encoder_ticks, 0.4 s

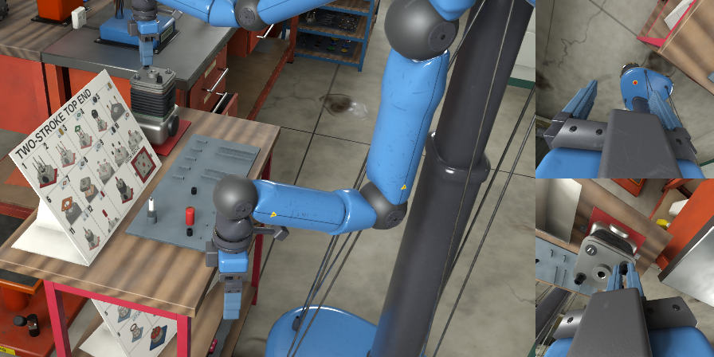R joints 21 50 49 0 -99 -48, 660 -433 1022, 0 0 -100, 47 -88 0, 12. L joints 26 -7 120 0 -113 -16, 347 347 940, 0 0 -100, 17 -99 0, 94. Torso joints 775. Base. Camera 309 1145 1775, -1 -81 -58, -100 -4 8
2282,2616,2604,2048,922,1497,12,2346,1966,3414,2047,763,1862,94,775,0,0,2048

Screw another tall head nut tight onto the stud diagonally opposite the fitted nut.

2282,2616,2601,2049,925,2125,0,2345,1966,3414,2047,763,1863,94,775,0,0,2048
